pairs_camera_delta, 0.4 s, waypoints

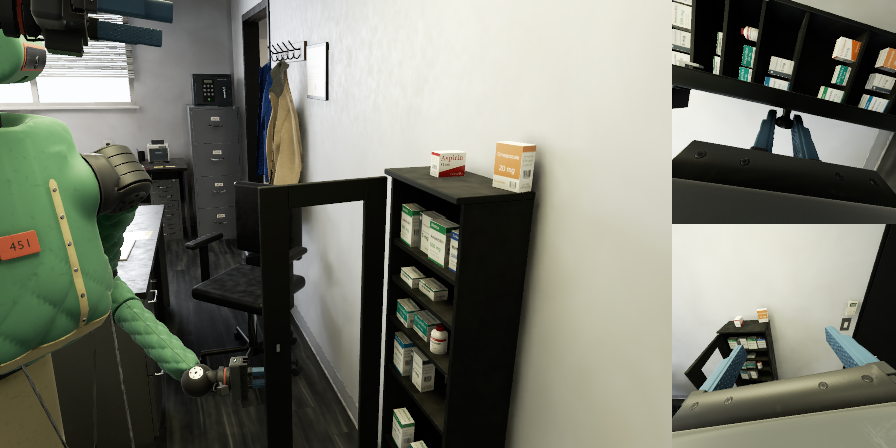R -211 -233 592, 91 0 41, 41 10 -91, 110. L -167 421 1390, 99 -2 11, -1 96 28, 22. Camera 1591, 1 -96 -28

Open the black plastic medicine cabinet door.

R: position x=+1 y=+0 z=+1 rotation rx=-0.1 ry=+0.0 rz=+0.0 | L: position x=-15 y=-13 z=+49 rotation rx=+0.0 ry=+0.7 rz=+0.2 grip=-9
